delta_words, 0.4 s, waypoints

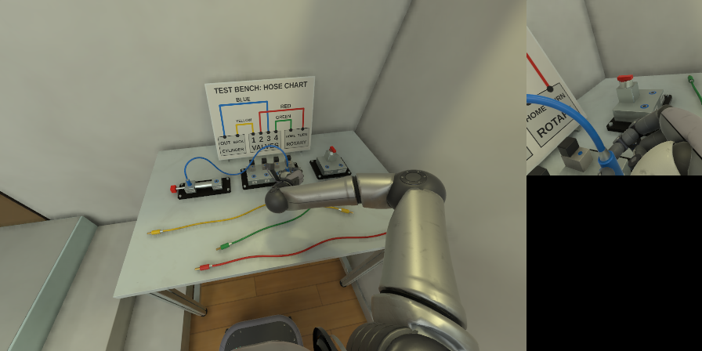R 88 493 471, -24 46 86, 96 0 27, 3, tips 13 27 90, 15 47 93, 6 38 53, -9 36 47. Base. Camera 582, 0 74 67, 100 0 0

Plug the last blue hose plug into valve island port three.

R left 3 down 5 away 5 tipaway 0 close 3t502511495i502489493m500500500r500500500 B500500500
